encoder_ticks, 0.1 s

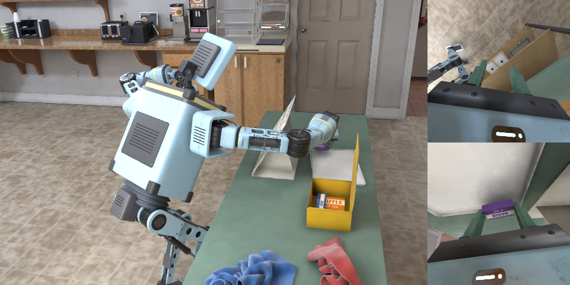R joints 111 56 -76 72 -81 67 -36, 661 -387 43, 33 36 -87, -74 67 0, 61. L joints 151 75 -99 132 -80 87 -53, 413 305 159, 20 -10 -98, 91 -34 22, 50. Torso joints 307. Base. Camera -1038 -1485 952, 61 68 -40, 73 -68 -5
3314,2685,1178,2864,1128,2807,1635,61,3764,2901,921,3548,1143,3041,1442,50,307,0,0,2048

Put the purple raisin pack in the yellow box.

3353,2713,1186,2903,1121,2850,1699,58,3765,2900,922,3548,1143,3041,1442,50,307,0,0,2048
